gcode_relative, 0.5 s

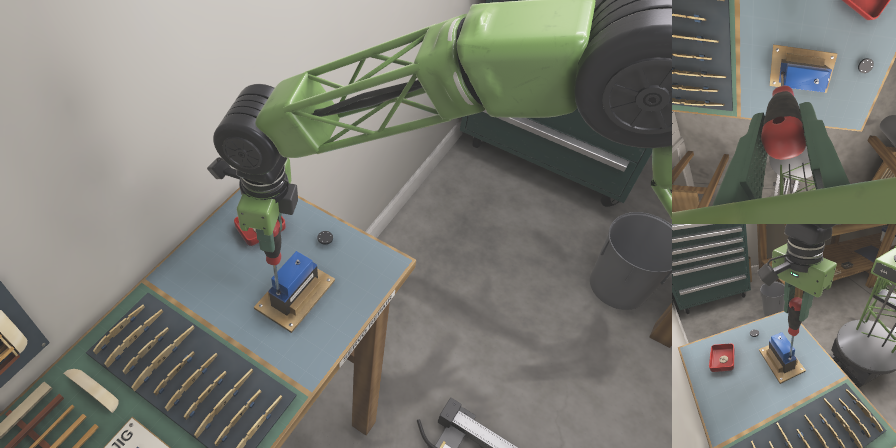R 923 31 1088, 2 -1 -100, 16 -99 1, 31. Base. Camera 599 541 1886, 24 -57 -79, -93 -37 -1

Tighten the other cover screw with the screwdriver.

G91 G1 X0.3 Y-0.5 Z-0.3 A0.0 B0.0 C44.1 S1.4
